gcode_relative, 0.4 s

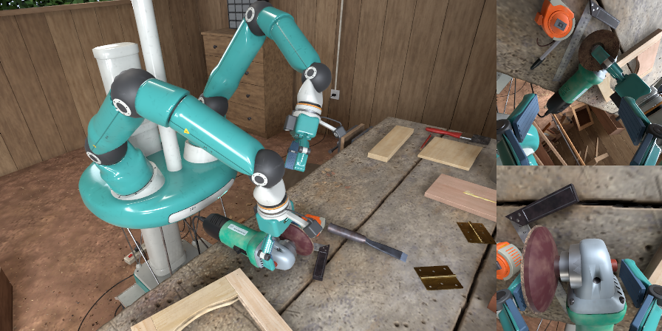R 583 -72 827, 6 16 -99, 5 -99 -16, 96. L 513 57 953, 11 -55 -83, 68 -57 47, 96. Camera 912 -498 1362, -61 61 -50, 73 68 -6

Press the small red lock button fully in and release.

T1 G91 G1 X-2.2 Y-7.6 Z51.8
